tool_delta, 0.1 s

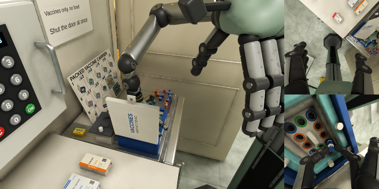R 24 574 556, 29 93 -21, 70 -36 -61, 13, tips 0 -16 145, 23 98 133, 0 14 146, -23 98 133. L 127 139 219, 0 100 0, -31 0 95, 126, tips 0 76 145, 23 -74 147, 0 -74 147, -23 -74 147. Base. Camera 665, 0 57 82, 100 -1 0

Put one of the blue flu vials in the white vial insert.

R500498504501500499496t500501500i500500500m500498499r500500500 L500500500500500500500 B500500500
